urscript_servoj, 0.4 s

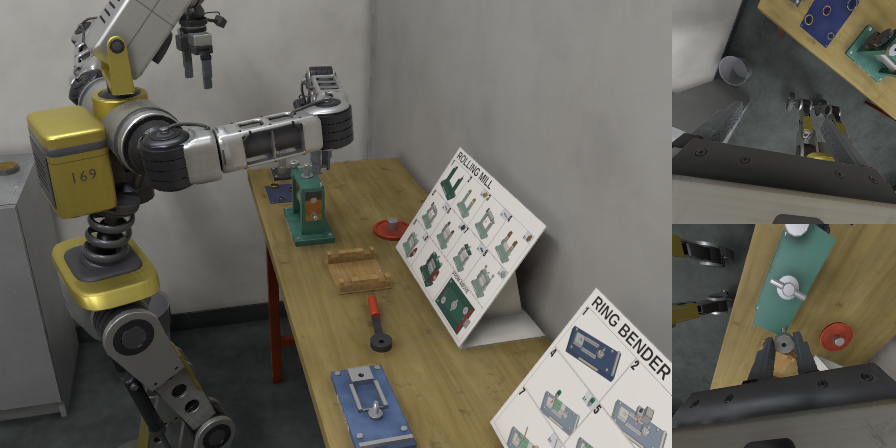R joints 95 14 -92 79 -85 90 -44, 482 -24 195, 0 0 -100, 95 32 0, 26. L joints 126 74 -95 112 -69 113 -138, 339 342 342, 0 0 -100, 0 -100 0, 110. Torso joints 441. Base. Camera -307 -1277 815, 49 74 -46, 83 -55 1
servoj([1.6622, 0.2511, -1.6063, 1.3864, -1.4822, 1.5736, -0.7648]) # right
rq_move(195) # right
servoj([2.1967, 1.2981, -1.6590, 1.9603, -1.1997, 1.9753, -2.4089]) # left
rq_move(0) # left
set_torso([0.441])
set_base([0.000, 0.000, 0.0000])

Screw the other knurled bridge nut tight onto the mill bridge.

servoj([1.6443, 0.2532, -1.5800, 1.3882, -1.5016, 1.5918, -1.6134]) # right
rq_move(202) # right
